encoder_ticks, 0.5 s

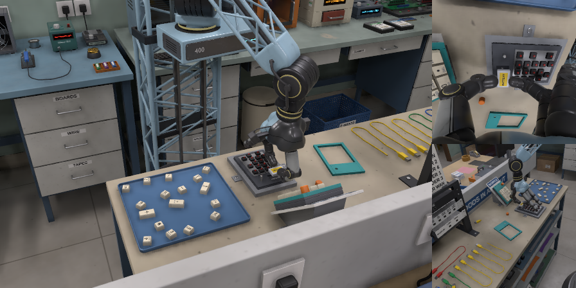R joints 43 54 45 106 -48 51 -143, 663 -99 44, -13 2 -99, -98 14 13, 18, tips 0 -23 157, 30 116 164, 0 19 160, -30 116 164. Torso joints 563. Camera 1317 -691 686, -71 44 -55, 52 86 1
2533,2657,2565,3253,1507,2627,418,18,0,-23,157,30,116,164,0,19,160,-30,116,164,563

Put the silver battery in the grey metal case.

2526,2671,2554,3250,1499,2617,422,20,0,-24,158,30,117,164,0,20,160,-30,117,164,564
